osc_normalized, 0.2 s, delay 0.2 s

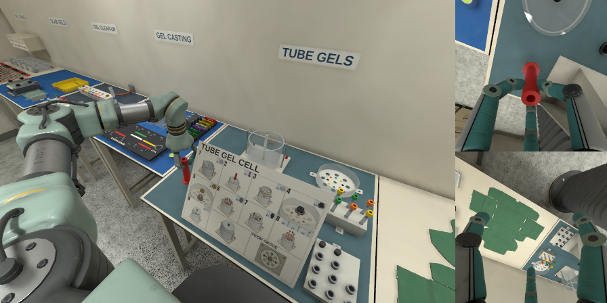R 309 -460 1300, 0 0 -100, 0 100 0, 142, tips 0 -82 147, 71 41 147, -71 41 147. L 445 469 1001, 0 0 -100, 80 -60 0, 21, tips 0 19 146, 16 -10 146, -15 -9 146. Base. Head 33 40. Camera 96 46 1502, 64 41 -65, 54 -84 0

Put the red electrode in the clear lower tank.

[0.000, 0.000, 0.000, 0.000, 0.000, 0.000, -1.00, 0.000, 0.000, 0.000, 0.000, 0.000, 0.000, 0.000, 0.000, 0.000, -0.001, 0.003, 0.278, 0.000, 0.000, 0.000, 0.92, 0.000, 0.000, 0.000, 0.000, 0.000, 0.000, 0.000, 0.000, 0.000, 0.000, 0.000, 0.000, 0.000, 0.000]
